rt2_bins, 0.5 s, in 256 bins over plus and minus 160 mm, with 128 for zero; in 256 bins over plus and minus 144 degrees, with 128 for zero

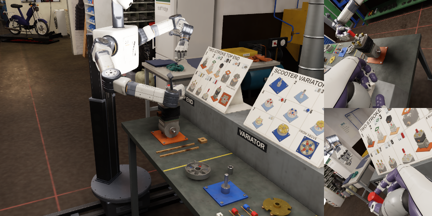R 516 -262 289, -79 59 -16, 59 80 1, 5, tips 16 33 124, 15 61 125, 7 45 62, -10 43 56, -22 42 51. L 396 153 321, -1 0 -100, -7 100 0, 15, tips 17 -26 106, 17 -68 107, 7 -43 74, -10 -40 66, -22 -40 59. Base. Camera 1151 -1701 787, -40 84 -36, 90 43 -1

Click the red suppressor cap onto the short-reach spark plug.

0 128 128 116 128 128 128 255 128 128 128 128 128 128 128 128 128 128 128 128 128 128 128 128 128 128 128 128 128 216 128 128 128 128 128 128 128 128 128 128 128 128 128 128 128 128 128 128
